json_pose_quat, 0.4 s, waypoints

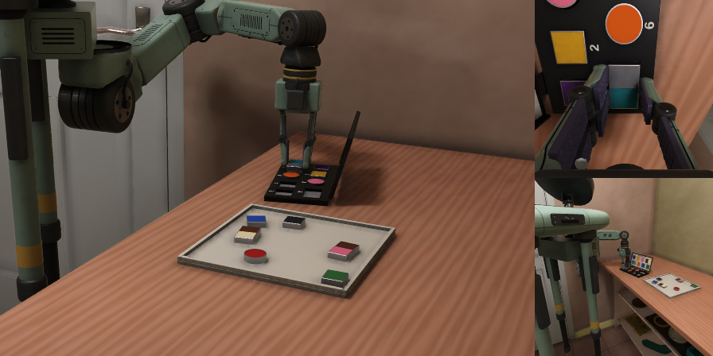R 601 -37 854, -2 -4 -100, -94 34 0, 29. Base. Camera 297 -1476 1276, 16 94 -30, 99 -16 2
{"arm": {"position": [0.601, -0.037, 0.854], "rotation": [0.020, 0.576, -0.817, 0.013], "gripper": 0.029}, "base": [0.000, 0.000, 0.000]}

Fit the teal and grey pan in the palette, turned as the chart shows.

{"arm": {"position": [0.601, -0.037, 0.849], "rotation": [0.019, 0.575, -0.818, 0.013], "gripper": 0.019}}
